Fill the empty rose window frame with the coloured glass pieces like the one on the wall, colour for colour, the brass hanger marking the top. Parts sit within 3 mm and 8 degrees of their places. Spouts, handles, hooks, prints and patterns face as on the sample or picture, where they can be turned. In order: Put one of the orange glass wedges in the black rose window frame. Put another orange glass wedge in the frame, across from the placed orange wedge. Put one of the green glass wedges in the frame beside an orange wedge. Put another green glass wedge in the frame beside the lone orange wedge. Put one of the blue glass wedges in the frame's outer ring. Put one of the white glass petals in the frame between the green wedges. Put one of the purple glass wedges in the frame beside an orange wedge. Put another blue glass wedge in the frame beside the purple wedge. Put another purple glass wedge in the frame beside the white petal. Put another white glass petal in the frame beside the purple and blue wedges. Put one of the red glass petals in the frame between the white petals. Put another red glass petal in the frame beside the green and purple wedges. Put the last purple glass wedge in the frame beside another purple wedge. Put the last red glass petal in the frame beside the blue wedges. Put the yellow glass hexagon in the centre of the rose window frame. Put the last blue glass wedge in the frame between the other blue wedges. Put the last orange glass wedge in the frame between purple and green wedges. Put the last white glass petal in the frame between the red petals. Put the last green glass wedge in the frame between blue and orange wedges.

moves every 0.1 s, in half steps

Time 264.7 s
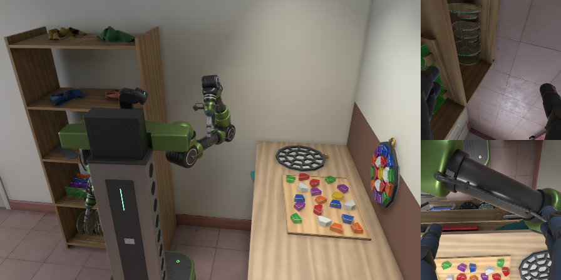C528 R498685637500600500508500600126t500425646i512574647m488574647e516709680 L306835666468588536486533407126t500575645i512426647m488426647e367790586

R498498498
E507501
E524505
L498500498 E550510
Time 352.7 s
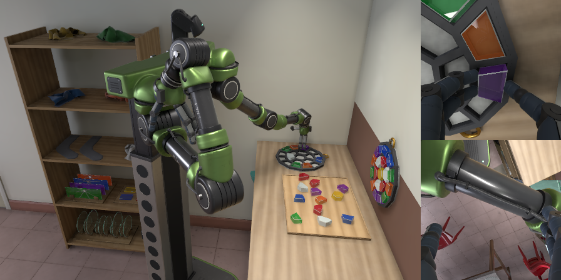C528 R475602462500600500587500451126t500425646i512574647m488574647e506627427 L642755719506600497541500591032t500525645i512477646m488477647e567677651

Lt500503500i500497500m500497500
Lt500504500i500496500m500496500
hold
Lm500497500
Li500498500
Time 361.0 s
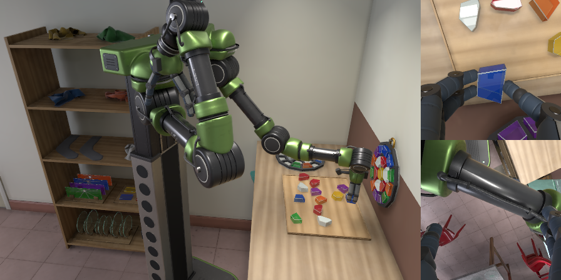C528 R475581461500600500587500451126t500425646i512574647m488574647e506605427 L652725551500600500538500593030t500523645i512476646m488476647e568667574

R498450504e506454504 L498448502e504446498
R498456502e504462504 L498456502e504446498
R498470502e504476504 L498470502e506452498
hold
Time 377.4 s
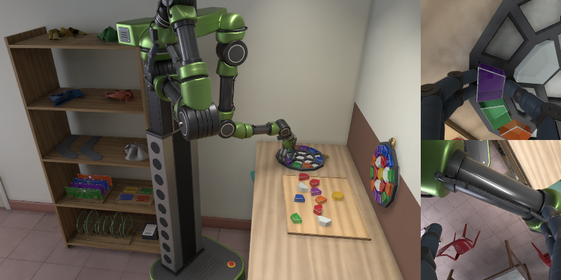C528 R468573508500600500579500439126t500425646i512574647m488574647e493597470 L609755678500600500581500558033t500525646i512475647m488475647e515682640

L496502499t500503500i500497500m500497500
hold
Li500499500m500499500
hold
hold
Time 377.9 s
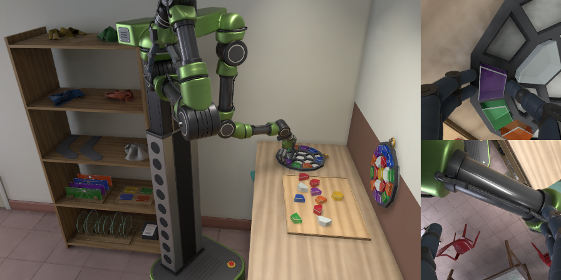C528 R467573508500600500579500439126t500425646i512574647m488574647e493597470 L608755678500600500581500558037t500528646i512473647m488473647e514682640

L500478502
L502458498t500503500i500497500m500497500
L503450477500502500500t500505500i500495500m500495500
L504458451
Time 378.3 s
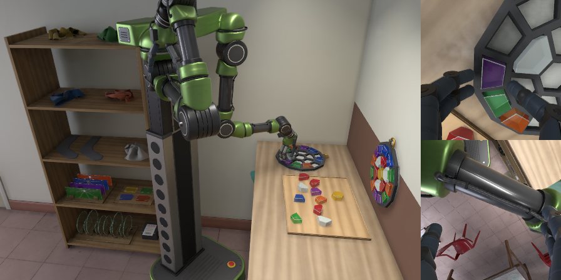C528 R468573508500600500579500439126t500425646i512574647m488574647e493597470 L609749676500600500581500558044t500531646i512470647m488470647e513681640

L506468422500506500500
L507476406500506500500
L509484391498508500500
L510490383498508500500
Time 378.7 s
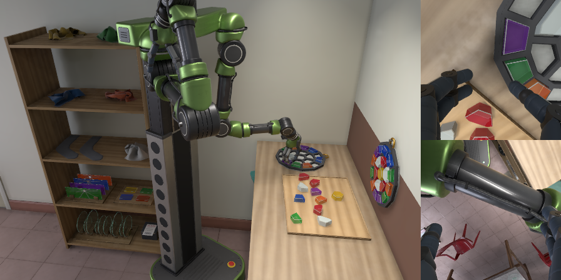C528 R467573508500600500579500439126t500425646i512574647m488574647e493597470 L610744658500600500584500555047t500532646i512468647m488468647e510681642

L511494377498510500500
L513498375498510500500
L511504375498510500500
L511508377498510500500
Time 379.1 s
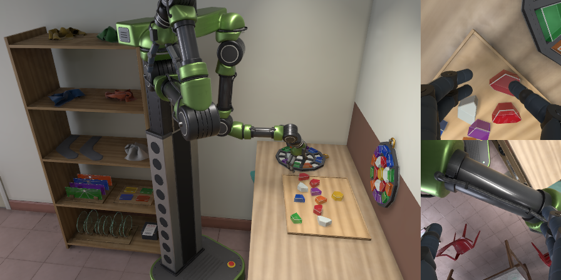C528 R467573508500600500580500439126t500425646i512574647m488574647e493597470 L613744636500600500587500550047t500532646i512468647m488468647e513681645

L508510385498510500500
L510512395498508500500
L506516412498506500500
L505518430498504500500
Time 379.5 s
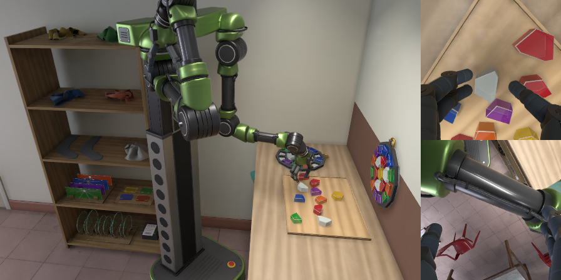C528 R468573508500600500580500439126t500425646i512574647m488574647e493597470 L614747617500600500589500545047t500532646i512468647m488468647e520682645

L504512459
L501504482
L500500498500502500500
L498500502
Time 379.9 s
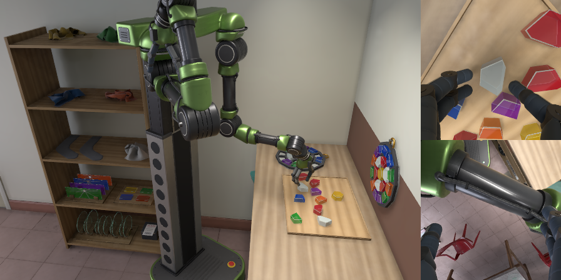C528 R467573508500600500580500439126t500425646i512574647m488574647e493597469 L615748613500600500590500544047t500532646i512468647m488468647e522682644

hold
hold
hold
L500514500
L502530498500498500500
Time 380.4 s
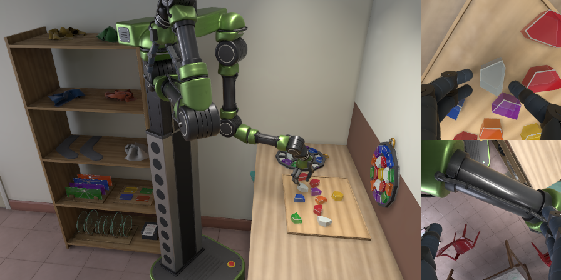C528 R467573508500600500579500439126t500425646i512574647m488574647e493597470 L615749613500600500590500544047t500532646i512468647m488468647e522682644

L502534498
L502528500t500496500i500504500m500504500
L500518502t500495500i500505500m500505500
L500510502t500495500i500505500m500505500
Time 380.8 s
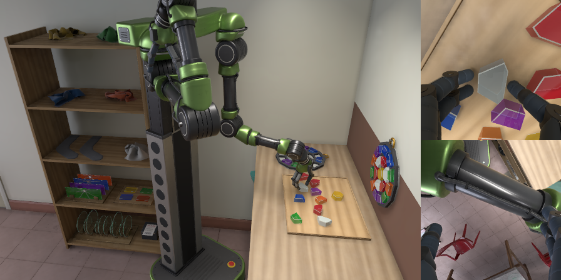C528 R468573508500600500579500439126t500425646i512574647m488574647e493597469 L615754613500600500589500545042t500530646i512471647m488471647e524682643

L498506502t500495500i500505500m500505500
L498502502t500495500i500505500m500505500
Lt500498500i500505500m500505500
Lt500497499i500502499m500502499
Lt500493498i500504499m500504499
L498498502t500489497i500506498m500506498
